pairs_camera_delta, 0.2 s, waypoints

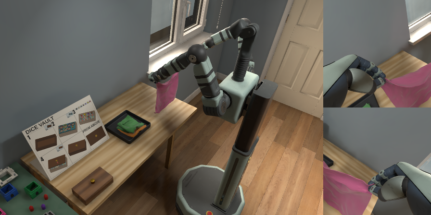R 113 -270 1808, -35 90 26, -84 -42 33, 0, tips 14 37 103, 20 43 105, 4 41 104, -8 36 47. L -32 -161 1649, 15 48 87, 77 49 -41, 0, tips 14 -37 102, 19 -45 105, 6 -44 104, -9 -36 47. Base. Camera 1194, 8 -78 -62

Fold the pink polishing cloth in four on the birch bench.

R: position x=+1 y=+1 z=+1 thumb thumb_x=+1 thumb_y=+10 thumb_z=-4 index index_x=-2 index_y=-8 index_z=-3 middle middle_x=+0 middle_y=-3 middle_z=-2 ring ring_x=+0 ring_y=-1 ring_z=+1 | L: position x=+1 y=+1 z=+1 rotation rx=-0.5 ry=+0.3 rz=+1.1 thumb thumb_x=+1 thumb_y=-9 thumb_z=-4 index index_x=-1 index_y=+5 index_z=-3 middle middle_x=+0 middle_y=+6 middle_z=-3 ring ring_x=+0 ring_y=+0 ring_z=+0 | base forward=+0 left=+0 turn_left=+0.0
